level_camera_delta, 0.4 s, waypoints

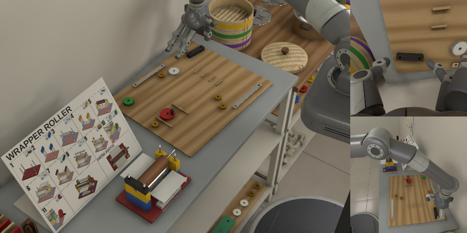R 65 1334 1730, 0 100 0, -76 0 -65, 97, tips 0 -61 176, 30 125 157, 0 59 178, -30 124 157. Base. Camera 1397, -1 71 70, 100 2 0

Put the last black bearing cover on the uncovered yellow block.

R497533499500500500501t500500500i500500500m500500500r500500500
